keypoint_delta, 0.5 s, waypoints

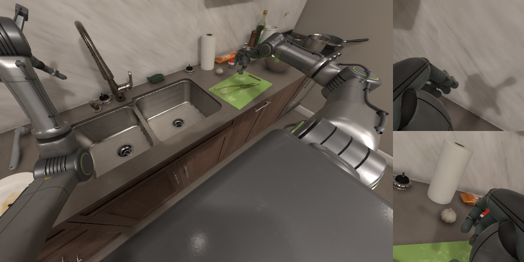R 247 412 803, -25 95 16, -16 -21 97, 28, tips 20 24 128, 19 87 130, 8 52 89, -11 48 78, -26 46 71. L -550 238 438, -19 81 55, 98 21 2, 114, tips 18 13 147, 25 -124 148, 5 -124 149, -15 -125 145, -33 -123 122. Camera 1462, 0 79 61, 100 0 0

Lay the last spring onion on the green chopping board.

R502497500500502495498500504t500500500i500500500m500500500r500500500l500500500 L500500500
